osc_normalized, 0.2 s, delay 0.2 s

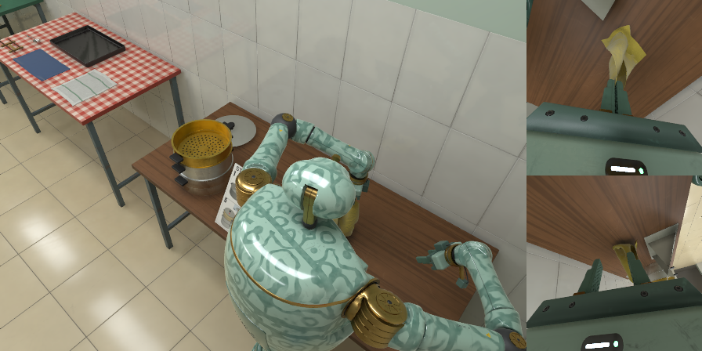R 469 -132 287, 5 59 -81, -99 12 3, 44. L 451 194 280, 1 0 -100, 81 59 1, 2. Base. Camera -405 -419 1462, 41 56 -72, 80 -59 -1

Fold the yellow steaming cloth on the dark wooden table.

[-0.016, 0.078, -0.164, 0.224, -0.004, 0.087, 0.20, -0.025, -0.147, 0.242, -0.006, 0.005, -0.170, 0.93, 0.000, 0.000, 0.000]
